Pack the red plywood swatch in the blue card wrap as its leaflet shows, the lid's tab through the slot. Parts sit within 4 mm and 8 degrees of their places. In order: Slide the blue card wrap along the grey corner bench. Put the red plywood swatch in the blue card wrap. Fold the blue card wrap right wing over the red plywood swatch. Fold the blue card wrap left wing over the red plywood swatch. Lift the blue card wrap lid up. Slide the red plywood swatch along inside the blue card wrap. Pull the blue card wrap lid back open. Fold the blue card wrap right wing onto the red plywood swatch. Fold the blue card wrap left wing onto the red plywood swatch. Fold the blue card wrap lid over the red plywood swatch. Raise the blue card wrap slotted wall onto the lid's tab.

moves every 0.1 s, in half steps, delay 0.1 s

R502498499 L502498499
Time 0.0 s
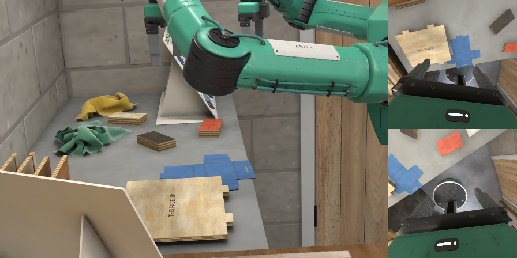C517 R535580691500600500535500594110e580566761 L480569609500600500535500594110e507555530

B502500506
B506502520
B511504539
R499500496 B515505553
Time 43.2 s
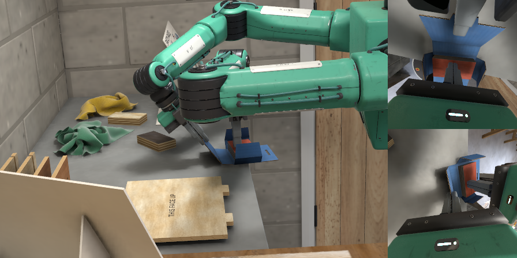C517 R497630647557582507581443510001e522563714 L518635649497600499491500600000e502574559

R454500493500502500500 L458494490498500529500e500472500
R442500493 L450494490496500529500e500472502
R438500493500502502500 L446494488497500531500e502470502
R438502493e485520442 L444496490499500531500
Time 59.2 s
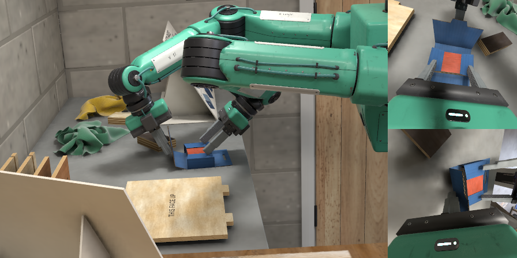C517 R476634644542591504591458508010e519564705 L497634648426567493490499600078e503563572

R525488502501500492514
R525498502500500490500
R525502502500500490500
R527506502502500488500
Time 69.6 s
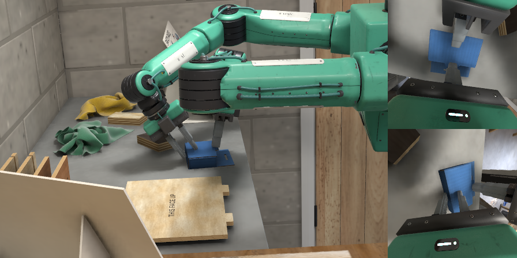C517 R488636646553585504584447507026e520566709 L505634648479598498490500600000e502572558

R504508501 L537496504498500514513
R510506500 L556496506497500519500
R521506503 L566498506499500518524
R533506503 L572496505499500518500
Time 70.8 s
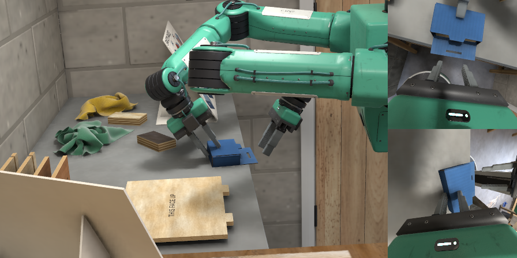C517 R504636647553585505584447507026e524564719 L536643651444583494490500599050e506572588

L500532498
L502516498500500500500
hold
hold
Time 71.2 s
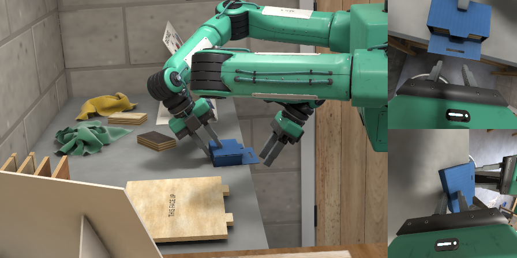C517 R504636647553585505584447507026e524564719 L536647651443582494490500600050e507574590

hold
R504508499 L486496498
R504512499 L473494498
L475484498501502494500
L488474498502502488500
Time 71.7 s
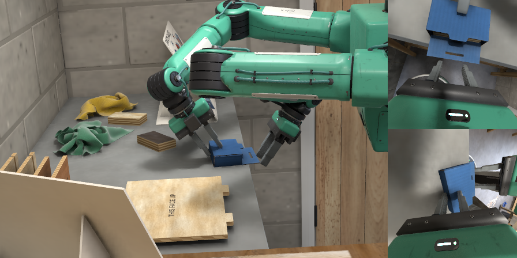C517 R504637647553585505584447507026e524564719 L532646651443582494490500600050e506572586

L491468497502500484500
L488466498501500484500
L479468497501500484500
L475472496503500481500
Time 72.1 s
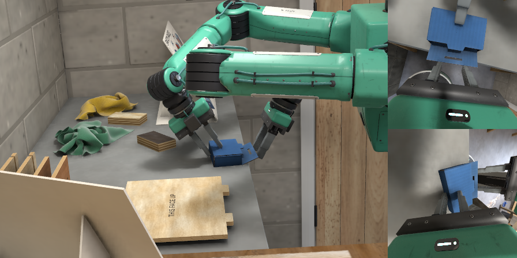C517 R504637647553585505584447507026e524564719 L531640651454588496491500600050e504570578

L473478496503500481500
L475484496501500482500e493496457
L479490497500500486500
L484494499500500490500
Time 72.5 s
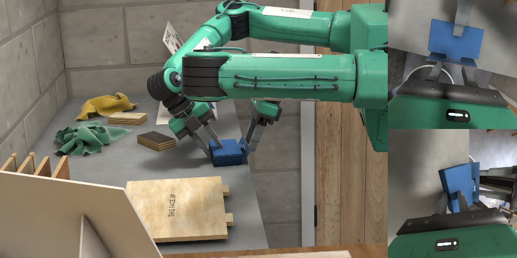C517 R504637647553585505584447507026e524564719 L525636650466594497490500600050e502570570

L484496499
L483498497
L490500498
L494500499500500500500
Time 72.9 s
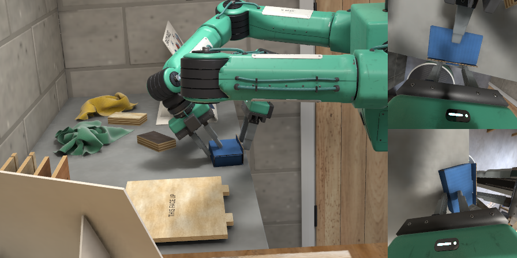C517 R504637647553585505584447507026e524564719 L523635650470595497491500600050e502570567

hold
hold
R502506500 L498498498
R500498500 L500498498
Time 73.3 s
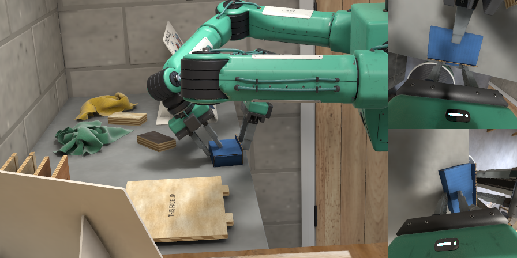C517 R504637647553585505584447507026e524564719 L523635650470595497491500600050e502570567

R496492499 L502500500
R496488499 L506498499
R496488499 L512498500
R496490499 L516496500
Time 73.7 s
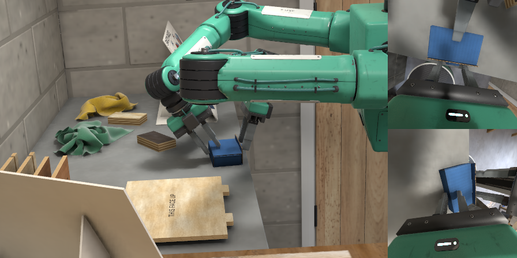C517 R503635647553585505584447507024e524563719 L523635650470595497490500600050e502570568

L512498500
hold
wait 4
L504498499
hold
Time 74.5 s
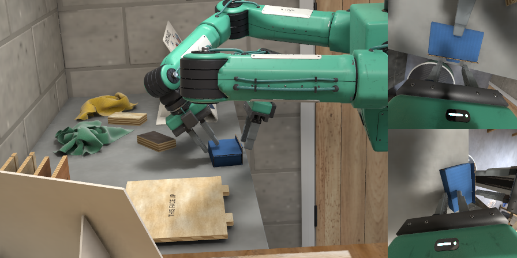C517 R503634647553585505585447507024e524563719 L525635650469595497491500600050e502570569

hold
L502500498
hold
R500496498 L504498499
R496484499 L516490500
R492468499500500500519e498482490 L531482501500500500512
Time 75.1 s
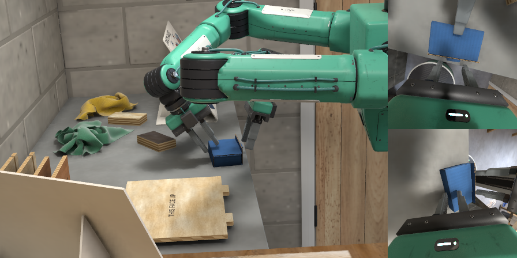C517 R502634647553585505585447507024e524563719 L525635650470595497491500600050e502570569

R490460500 L536474500
R490460498500500500524 L534468497500500500513
R490462498 L528464496
R490462498500500500519 L526462496500500500513
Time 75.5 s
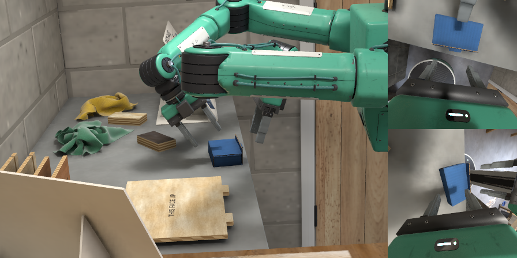C517 R500625647553585505585447507062e524558718 L533629650469595497491500600075e503567572

R490460498 L524460496e503476504
R490460498500500500519 L523460494500500500512e505472505
R491460497 L523462494
R491464497 L521464495
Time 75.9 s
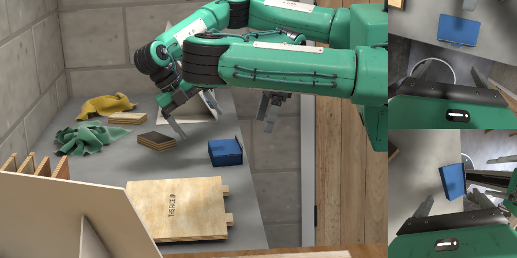C517 R497617647553585504585447507100e524554717 L537620649469595497491500600100e504561573

R496476499 L514476496
hold
R502498500 L502498500
hold
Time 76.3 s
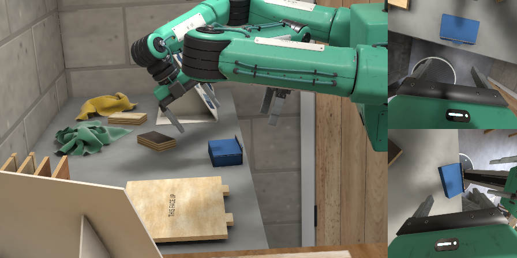C517 R496614647553585504584447508100e524553716 L539618649470595497491500600100e504560574

hold
hold
hold
hold
